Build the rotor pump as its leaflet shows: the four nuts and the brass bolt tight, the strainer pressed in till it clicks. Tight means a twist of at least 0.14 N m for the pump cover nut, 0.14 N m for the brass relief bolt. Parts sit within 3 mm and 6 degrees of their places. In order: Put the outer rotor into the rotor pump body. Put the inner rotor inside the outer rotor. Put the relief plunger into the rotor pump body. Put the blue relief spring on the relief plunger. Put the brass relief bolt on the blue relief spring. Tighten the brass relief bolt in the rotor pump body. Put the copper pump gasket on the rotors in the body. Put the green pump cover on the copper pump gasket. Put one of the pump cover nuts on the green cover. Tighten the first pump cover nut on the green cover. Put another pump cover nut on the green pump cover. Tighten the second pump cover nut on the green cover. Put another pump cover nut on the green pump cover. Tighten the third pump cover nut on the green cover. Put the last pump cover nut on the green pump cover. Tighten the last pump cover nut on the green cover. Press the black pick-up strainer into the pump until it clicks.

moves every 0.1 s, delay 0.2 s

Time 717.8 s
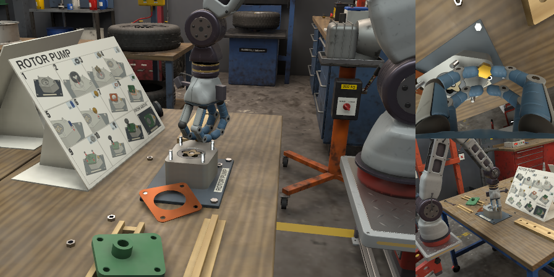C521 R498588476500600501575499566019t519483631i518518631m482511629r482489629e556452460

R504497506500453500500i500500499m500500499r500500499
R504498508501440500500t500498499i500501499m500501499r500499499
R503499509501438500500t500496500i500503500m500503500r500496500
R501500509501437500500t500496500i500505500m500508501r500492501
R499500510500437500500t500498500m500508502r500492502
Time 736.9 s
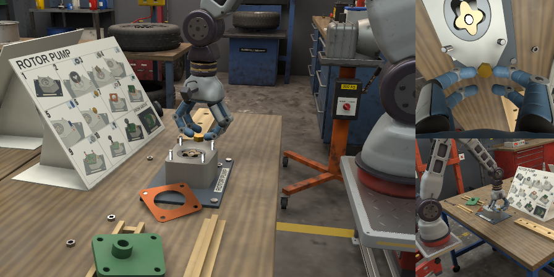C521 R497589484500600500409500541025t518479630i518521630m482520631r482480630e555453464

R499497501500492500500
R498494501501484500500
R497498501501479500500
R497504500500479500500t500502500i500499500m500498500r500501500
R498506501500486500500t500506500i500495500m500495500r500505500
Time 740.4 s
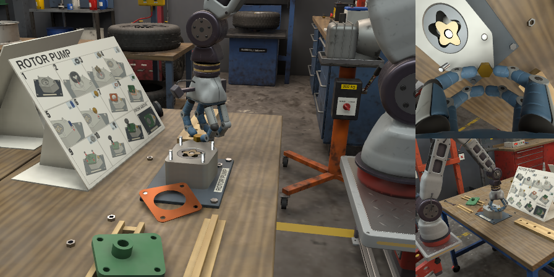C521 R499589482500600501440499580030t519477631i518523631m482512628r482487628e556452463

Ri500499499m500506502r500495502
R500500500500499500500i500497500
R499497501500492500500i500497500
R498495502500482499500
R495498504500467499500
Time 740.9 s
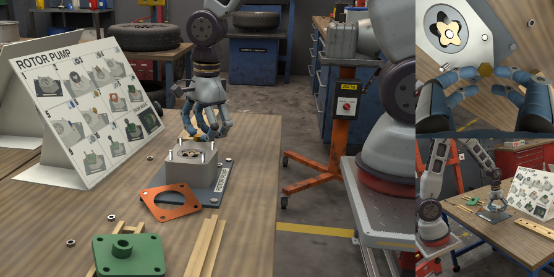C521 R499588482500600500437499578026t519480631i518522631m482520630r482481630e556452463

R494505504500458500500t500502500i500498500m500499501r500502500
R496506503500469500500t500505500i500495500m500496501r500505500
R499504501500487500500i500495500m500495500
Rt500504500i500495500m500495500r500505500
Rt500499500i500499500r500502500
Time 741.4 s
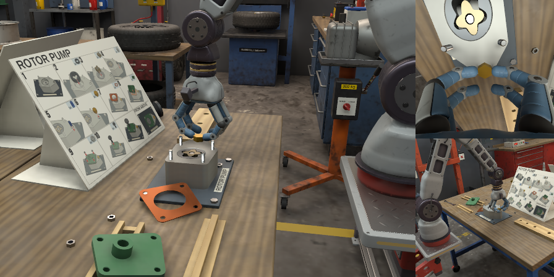C521 R497589484500600500408500539019t519483631i518518631m482516631r482485630e554453464

Rt500505496i500488494m500490495r500509495
Rt500513491i500478486m500481487r500518487
Rt500518488i500472480m500477482r500523482
Rt499516489i500473481m500484488r500516489
Rt499518489i500472481m500483489r500517490
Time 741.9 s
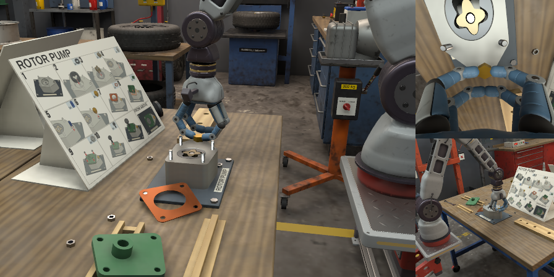C521 R497590484500600500408500539017t519484630i518517630m482506625r482494625e554453464

Rt500518490i500472482m500484490
hold
R500500500500501500500t501516490i500473483r500515490
R501500499500512500500t500514491i500476485m500487491r500513492
R503500498500524500500t499512492i500478487m500489493r500510494
R504500497500530500500t499511493i500480489m500491495r500508495
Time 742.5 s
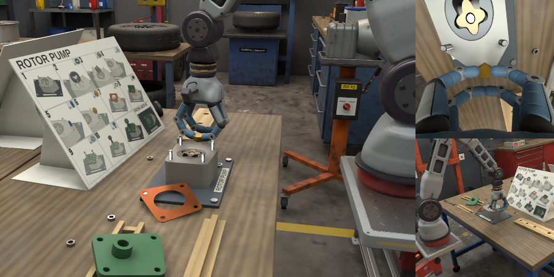C521 R497589484500600500410500544016t519484631i518517631m482506627r482495626e554453464

R504501497500531500500t499511494i500482490m500493496r500507496
R504501497499531500500t500510494i500482490m500494497r500505497
R503501497499530500500i500483490m500495497
R503501498500520500500t501510495i500483491r500504498
Rt500507496i500487493m500497498r500503498
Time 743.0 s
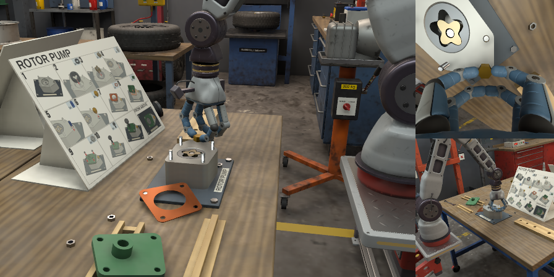C521 R498589482500600500444500583019t518483631i518518632m482506627r482495627e555453463

R503500500t500502498i500495498m500499499r500501499
Rt500499500i500500501m500499500r500501500
R503499500t500499500i500501500m500501500r500499500
Rt500499500
R501499500t500499500i500500499m500501500r500499500
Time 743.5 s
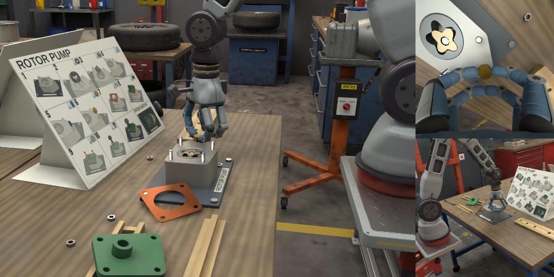C521 R499589482500600500451500587022t518482631i518520633m482508628r482493627e556452463

Rt500497500i500502499m500503500r500497500
Rt500494499i500504498m500508501r500491501
Rt500497499m500510502r500489502
Rt500501500i500501499m500508502r500491503
Ri500499500m500505502
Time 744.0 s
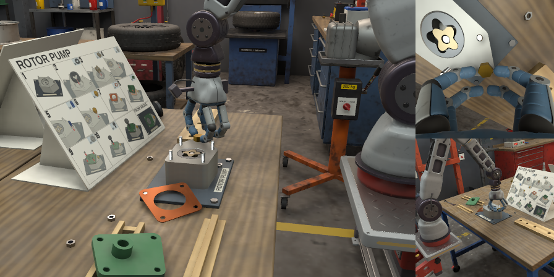C521 R499589482500600500450500587031t518477630i518524631m482516629r482484628e556452463

R499497500t500501500i500498500m500504501r500496501
R497482496500496499500t500496500i500502500m500506501r500494501
R494468487500490499500t500495500i500504500m500507501r500493501
R486474468501474498500i500503500m500505500
R477492450501458496500r500497500
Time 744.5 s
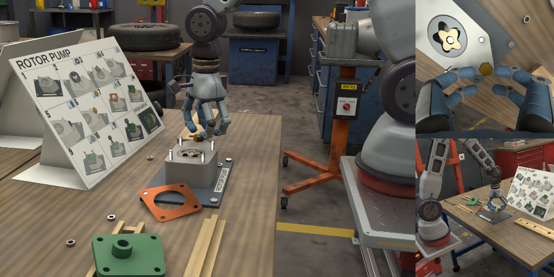C521 R498582480500600500445500584033t518476631i518525631m482523631r482477631e560450461

R471504439502450495500
R471505437502448496500
R472505437503448496500
R472506438504448497500
R472508438504449498500
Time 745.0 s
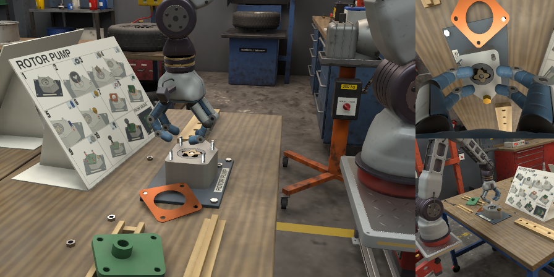C521 R484582448505600508400505507036t518474631i518526631m482526630r482474631e551454448

R474511442503453499500
R482522460502468500500
R491531481501484500500
R497524496
hold
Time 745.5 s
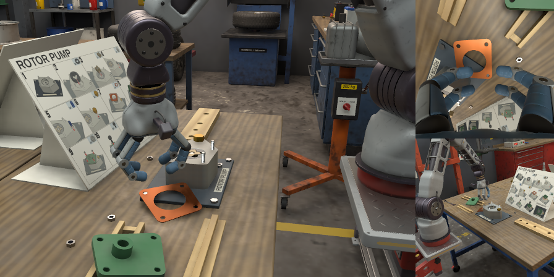C521 R474590428501599515413508452036t518474631i518526631m482526630r482474631e540461435

R501500501
hold
R500502500
R499510500501500500500
R499518500502500500500
R500521500
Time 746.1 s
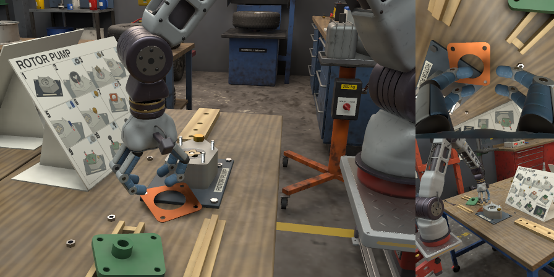C521 R474594428500599515413508451036t518474631i518526631m482526630r482474631e537463434

R501519501
R500518500
R500517500t500503500i500498500m500498500r500502500
R500511500t500507500i500495500m500495500r500505500
Rt500510500i500491500m500492500r500509500
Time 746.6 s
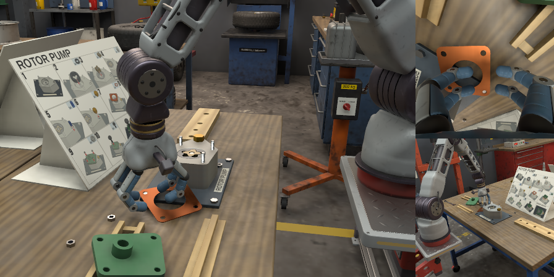C521 R474603428501599516413508451036t518474631i518526631m482526630r482474631e532468433

Rt500510500i500489500m500490500r500510500
Rt500497499i500498499m500498499r500502499
Rt500498498i500496497m500496498r500504497
Rt500501498i500495497m500496498r500505498
Ri500494498m500495498r500505498
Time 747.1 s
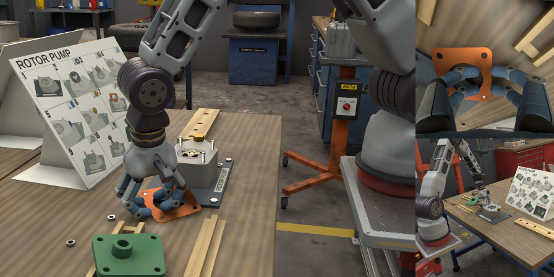C521 R474605428500599516413508451020t518481630i518517630m482517630r482483630e531468432

Ri500497499m500496499r500504499
hold
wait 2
R500497500
R500491500
R500477500
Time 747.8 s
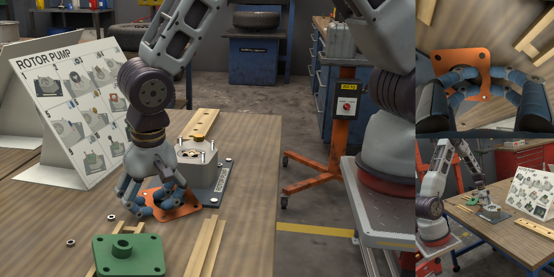C521 R474605428500599516413508451016t518483630i518515629m482516630r482484630e531468432

R500463500
R500454502500501500500
R501455507499504500500
R505462523497514500500i500497499
R509472539495524501500
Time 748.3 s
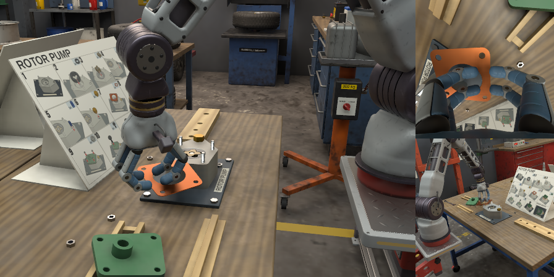C521 R474587429500599515412508453016t518483630i518515629m482516630r482484630e542460436

R512486554493531502500
R514498560492534503500
R515508558493533503500
R514512548494529503500
R509509529497517502500
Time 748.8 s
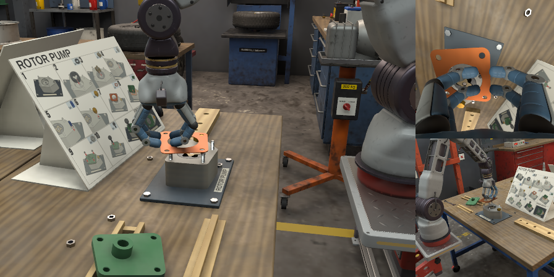C521 R481582457501600502400501507016t518483630i518515629m482516630r482484630e550454451

R504503512499507501500
R500500501
hold
hold
hold
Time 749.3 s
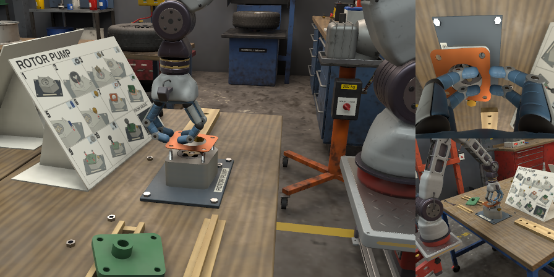C521 R483584462499600500402499518016t518483630i518515629m482516630r482484630e550454454

R500501501500501499500
R500503502500502498500
R500508501500502498500
R500513500
R500516500
R500514500i500498499m500497499r500503498
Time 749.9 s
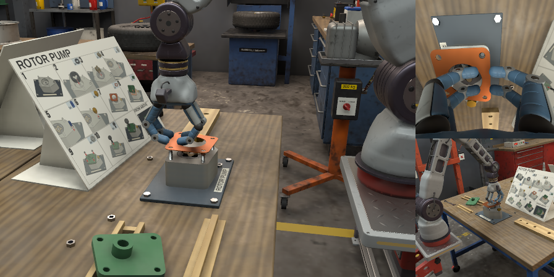C521 R483586462501600500402501520016t518483630i518515629m482516630r482484630e548456455

R500509500t500501500i500499500m500499500r500501500
Rt500499500i500501500m500501500r500499500
hold
Rt500498500i500502500m500502500r500498500
Rt500498500r500498500
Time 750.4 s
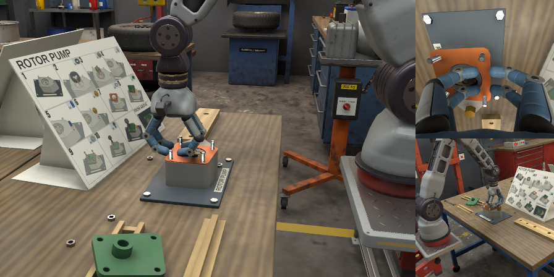C521 R483591462502600500402502520017t518482630i518515629m482516630r482484630e545457455

Rt500496500i500503500m500503500r500496500
Rt500494500i500505500m500505500r500495500
Rt500496500
Rt500499501i500504501m500503501
R500496498m500502501
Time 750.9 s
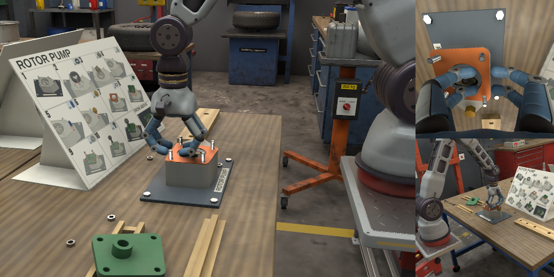C521 R483591462502600500402502520028t518476630i518521630m482521630r482478630e545457455

R499485493499502500500t500497501i500505501m500505501r500496501
R498477487499505501500t500493500i500508500m500508500r500493500
R497483479499509501500t500491502i500510502m500510502r500490502
R495494474498510501500t500490507i500511507m500511507r500489507
R495500471498511501500t500491510i500511511m500511511r500489511
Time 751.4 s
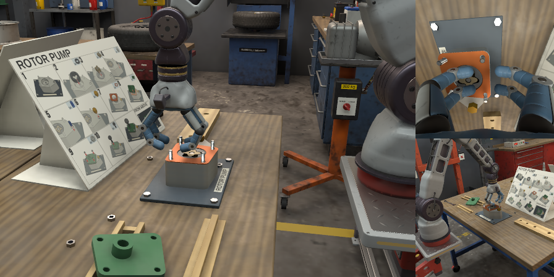C521 R482584457500600499404501527043t518470632i518529631m482529631r482471631e549455453

R495500471498511502500t500489512i500511513m500511513r500489513
R495500471498511502500t500489509i500511509m500510509r500489509
R495501472498511502500t500489504i500510504m500510504r500490504
R495500471498511502500t500490501i500510501m500510501r500490501
R496500471499511502500t500490499i500510500m500511500r500489500
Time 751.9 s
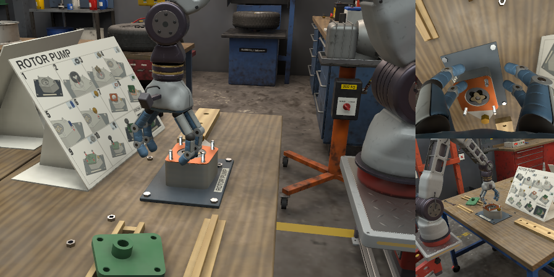C521 R480584444498600496410499543076t518454647i518546646m482546646r482454646e549455447

R495500471499511502500t500489500i500511500m500511500r500489500
R495501471498511502500
R495501471498511502500
R496500471499511502500
R495500471499511503500
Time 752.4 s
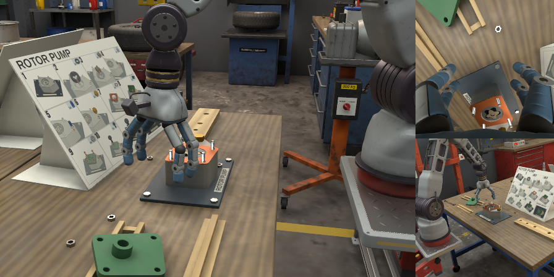C521 R477584429493600495420498560106t518438647i518561646m482561647r482439646e548455441

R495500471499511503500
R495500471499511502500
R495500470499511502500
R495500470499511502500
R496500471499511502500
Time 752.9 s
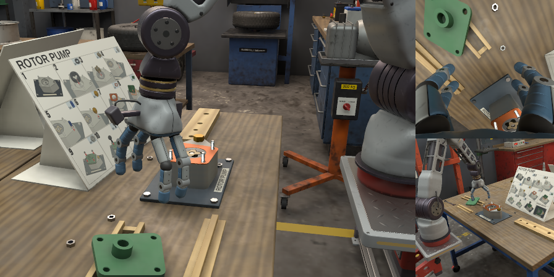C521 R474584414489599496434495575107t518438647i518561646m482561647r482439646e548457434

R495500471499511503500
R495500471499510503500
R495500470499510502500
R496500471500511502500
R496501471500511502500
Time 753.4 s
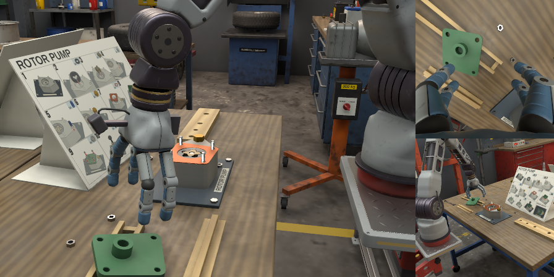C521 R472584399484599498449493586107t518438647i518561646m482561647r482439646e547459427

R495502472500510502500
R495507474500509502500
R497510479500508502500
R498508489
hold
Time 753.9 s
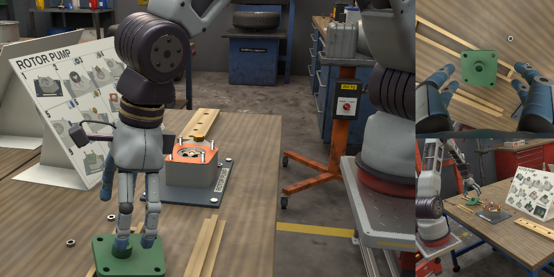C521 R469586385480598502466491594107t518438647i518561646m482561647r482439646e544463418

R500500500
hold
R502500501
R505500504500501500500
R508503505500501501500
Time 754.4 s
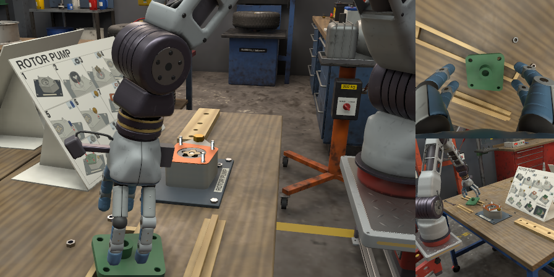C521 R469588384480598502468491594107t518438647i518561646m482561647r482439646e544463418

R506510504
R502516501
R499519500
R500518500
R500519500
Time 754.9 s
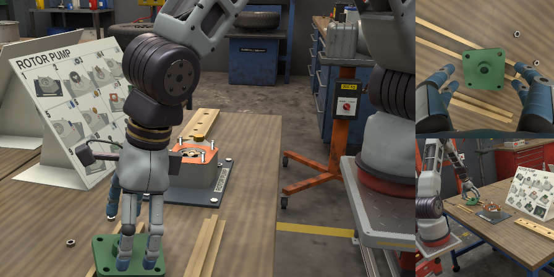C521 R471593385479598502469491595107t518438647i518561646m482561647r482439646e543464417

R500516500t500504500i500497500m500498500r500503500
R500510500t500507500i500493500m500494500r500506500
Rt500510500i500490500m500491500r500509500
Rt500509500i500494500m500495500r500506500
Ri500494500m500500501r500501500
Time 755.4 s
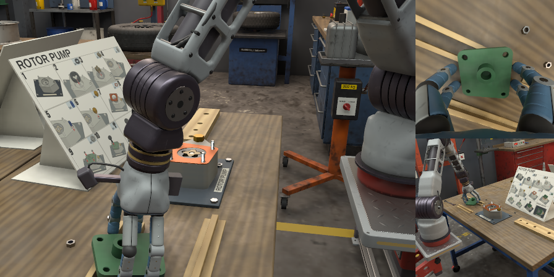C521 R471599385479598502469491595094t518445647i518555646m482557646r482444646e540467415

Rt500503501i500485501m500485501r500515501
Rt500517500i500465497m500463497r500536497
Rt500532497i500448489m500446489r500553489
Rt500533496i500448488m500447489r500554488
Rr500555488
Ri500450488m500449489r500554488
Rt500531497i500452490m500451491r500551490
Rt500528497i500454491m500454492r500549491
Rt500526498i500457493m500457494r500546493
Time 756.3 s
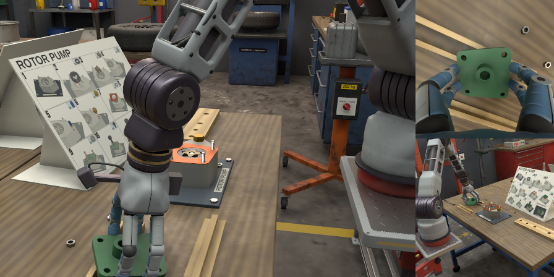C521 R471599385479598503469491595087t518448647i518551647m482553647r482446646e540467415

Rt500524499i500460494m500459495r500543494
R500500500t500523499i500462495m500461496r500541495
R500497500m500462496
R501491504500498499500t500522499i500463495
R504481517500494499500
R508474532500489498500
R512474545500485497500
R513478551500482496500
R514480554501481496500
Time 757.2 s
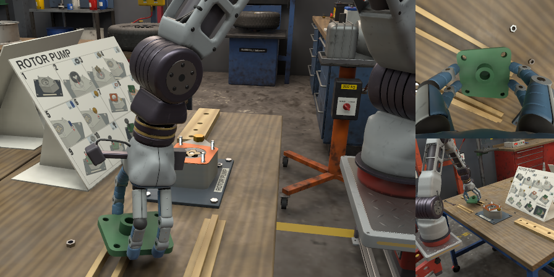C521 R474590396482598500456492590088t518447647i518551647m482553647r482446646e545460424

R514480554501481496500
R515480553502481496500
R514481553502481496500
R514481553502481496500
R514481554502481496500
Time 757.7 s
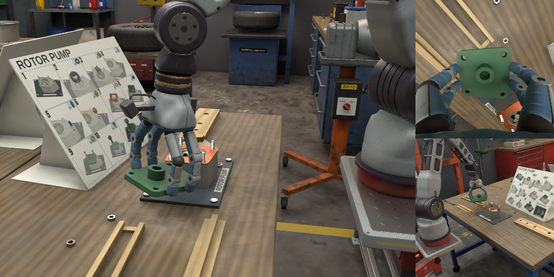C521 R482580423489599496429495570088t518447647i518551647m482553647r482446646e555452440

R514480553503481496500
R514481553504481496500
R514481553504481497500
R513483552504481497500
R513491549504482497500
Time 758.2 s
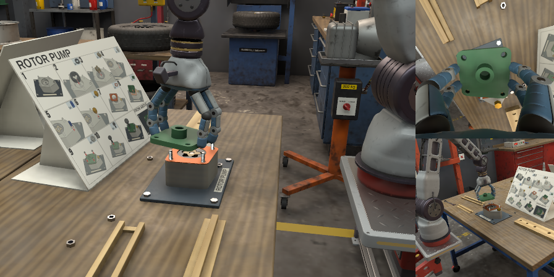C521 R489571450496600497410498543088t518447647i518551647m482553647r482446646e565448450

R510503541503485497500
R506521525502491498500
R502530510
R500521501501499500500
hold
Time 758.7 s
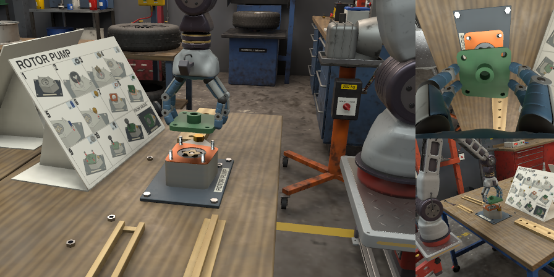C521 R494577467500600499403501523088t518447647i518551647m482553647r482446646e563449455

hold
hold
R498500493
R496501485500501500500
R495501481
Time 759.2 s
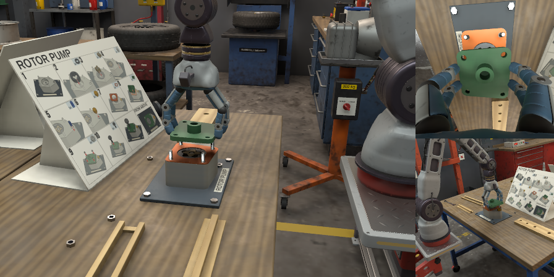C521 R493578466500600500403500522088t518447647i518551647m482553647r482446646e561449455

R495501482499501500500
R497503489
R498507495
R500511500
R500513500
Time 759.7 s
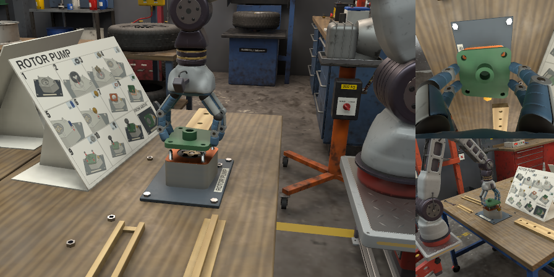C521 R491580459500600499403500524088t518447647i518551647m482553647r482446646e559450453

R500514500
R500513500
R500508500
hold
Rt501523499i500462494m500461495r500542494
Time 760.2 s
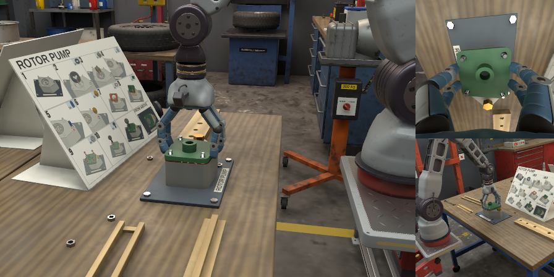C521 R491586459500600499403501524087t518448647i518551647m482553647r482446646e554452454

hold
R501502500t500517500i500470497m500470498r500533498
Rt500506501i500490501m500490501r500511501
Rt499500500i500500501m500501500r500500501
Rt500499500i500501500r500499500
R500501500
R500497500t500499500m500500501r500499500
R500492500t500497500i500502500m500502500r500498500
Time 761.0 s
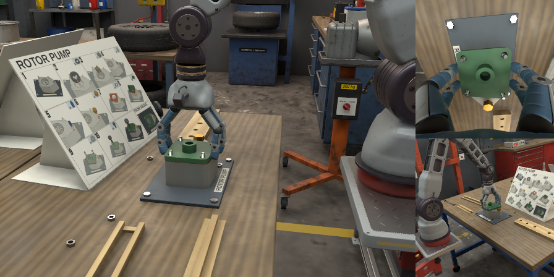C521 R491586459500600499403501524092t518445647i518554647m482556647r482444646e554452454

R500487500t500494500i500506500m500505500r500495500
R500485500t500496500r500496500
R500490500i500503500m500502500r500499500
R500496500m500499500
hold
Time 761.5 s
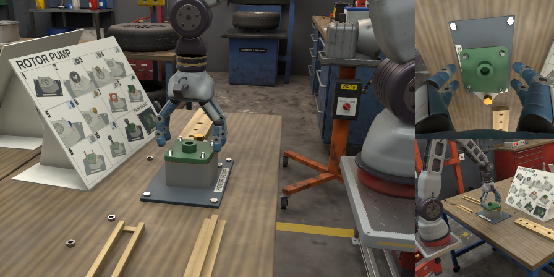C521 R492581459500600499403500524102t518441647i518559647m482560647r482440647e558450453

hold
R500482500t500502500i500499500r500502500
R499465499500499500500t500506500i500496500m500496500r500505500
R494464494500494500500t500509500i500492500m500492500r500508500
R487479488500489499500t500510500i500490500m500490500r500510500
R484494485500487500500i500489500m500489500r500511500
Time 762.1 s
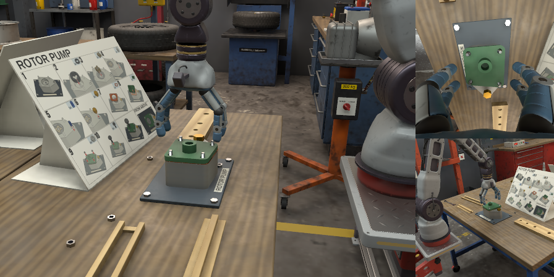C521 R491572459500600499403500522096t518445647i518556647m482557647r482444647e564448452

R483504485500487500500t500505499i500489495m500489495r500511495
R484511485500487500500t500504499i500489491m500489491r500511491
R484512485500487500500t500505496i500490487m500489487r500511487
R485512485500488500500t500507493i500490489m500490489r500510489
R485512485500488500500t500508490i500490493m500490493r500510493
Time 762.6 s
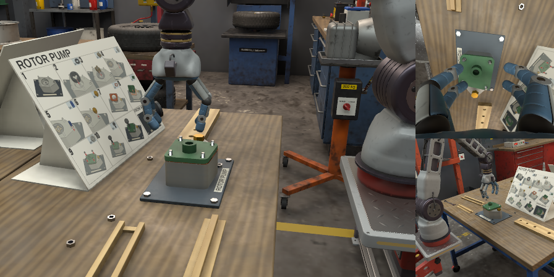C521 R483571451501600499400501500066t518456646i518538640m482538640r482462640e557451450

R485512485500488501500t500509488i500490497m500490497r500510497
R485512485500488501500t500509491i500491499m500491499r500510499
R485511485500488500500t500508495r500505499
R485511485500487500500t500507499i500494500m500495500r500505500
R485512485500487500500t500505500i500495500m500495500r500505500
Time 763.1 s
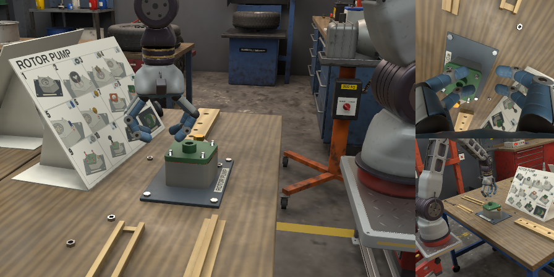C521 R476577444500600500402500478037t518470631i518523631m482523631r482478631e548455447

R485512485500488501500t500505500
R485512485500488501500t500506500
R485511485500488501500t500505500
R484512485500488500500t500505500m500499500
R485512484500488500500t500501499i500497499m500496499r500503499
